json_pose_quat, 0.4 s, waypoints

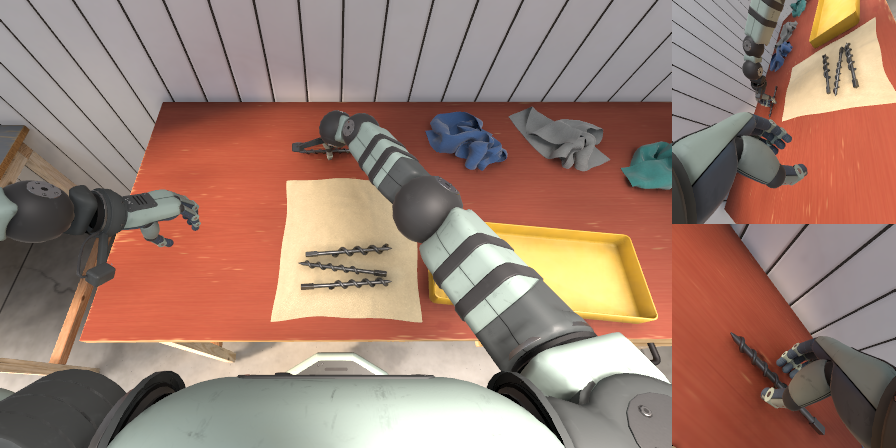R 683 20 863, 3 1 -100, 100 5 3, 34, tips 13 16 105, 18 63 105, 4 63 105, -10 63 102. L 362 267 1020, 1 0 -100, -70 71 -1, 35, tips 13 -15 104, 18 -63 106, 3 -63 105, -10 -63 103. Base. Head 0 62. Camera 118 3 1514, 47 0 -88, 0 -100 0
{"right": {"position": [0.683, 0.020, 0.863], "rotation": [0.006, 0.690, 0.723, 0.012], "gripper": 0.034, "thumb": [0.013, 0.016, 0.105], "index": [0.018, 0.063, 0.105], "middle": [0.004, 0.063, 0.105], "ring": [-0.010, 0.063, 0.102]}, "left": {"position": [0.362, 0.267, 1.020], "rotation": [0.004, -0.379, 0.925, -0.002], "gripper": 0.035, "thumb": [0.013, -0.015, 0.104], "index": [0.018, -0.063, 0.106], "middle": [0.003, -0.063, 0.105], "ring": [-0.010, -0.063, 0.103]}, "base": [0.000, 0.000, 0.000], "head": [0.001, 1.082]}

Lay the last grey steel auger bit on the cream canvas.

{"right": {"position": [0.684, 0.019, 0.863], "rotation": [0.007, 0.690, 0.723, 0.012], "gripper": 0.020, "thumb": [0.012, 0.024, 0.105], "index": [0.018, 0.056, 0.105], "middle": [0.004, 0.055, 0.105], "ring": [-0.010, 0.055, 0.102]}, "left": {"gripper": 0.034, "index": [0.018, -0.062, 0.106], "middle": [0.003, -0.063, 0.106]}, "head": [0.004, 1.080]}
